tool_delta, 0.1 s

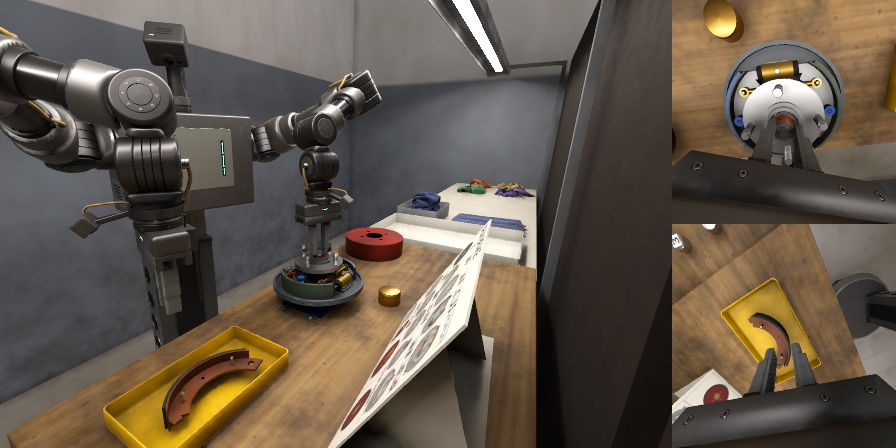R -252 252 438, 0 100 0, -67 0 74, 22. L -39 281 763, 0 100 0, -79 0 -62, 23. Base. Camera 425, 0 27 96, 100 -2 0

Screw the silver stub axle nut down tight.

R501500500500500500500 L499500500500500558477 B500500500
